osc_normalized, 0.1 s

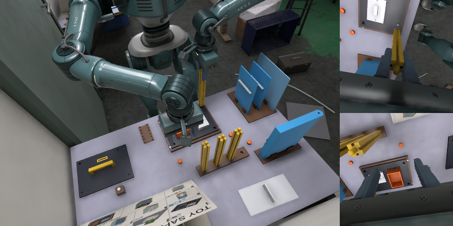R 560 -111 223, 0 0 -100, -1 -100 0, 66. L 347 61 223, 0 0 -100, -100 -1 0, 20. Base. Camera 843 -202 768, -57 13 -81, 35 93 -10

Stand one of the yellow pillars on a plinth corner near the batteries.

[0.000, 0.000, 0.000, 0.000, 0.000, 0.000, -0.20, 0.002, 0.002, -0.007, 0.000, 0.000, -0.008, 1.00, 0.000, 0.000, 0.000]
